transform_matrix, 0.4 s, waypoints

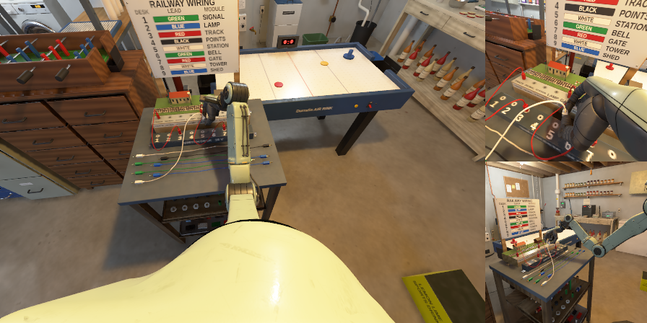R 677 304 111, -19 41 -89, 91 42 0, 0, tips 22 43 128, 25 68 131, 8 54 75, -13 51 68. Base. Camera 101 15 668, 57 12 -81, 20 -98 0
matrix: -0.376 0.906 -0.193 0.677 0.810 0.423 0.407 0.304 0.450 -0.003 -0.893 0.111; gripper: 0.000; thumb: 0.022 0.043 0.128; index: 0.025 0.068 0.131; middle: 0.008 0.054 0.075; ring: -0.013 0.051 0.068
base: 0.000 0.000 0.000

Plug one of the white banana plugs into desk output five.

matrix: -0.351 0.905 -0.242 0.674 0.722 0.426 0.546 0.326 0.597 0.017 -0.802 0.074; thumb: 0.025 0.063 0.117; index: 0.028 0.049 0.119; middle: 0.008 0.053 0.076; ring: -0.013 0.050 0.068
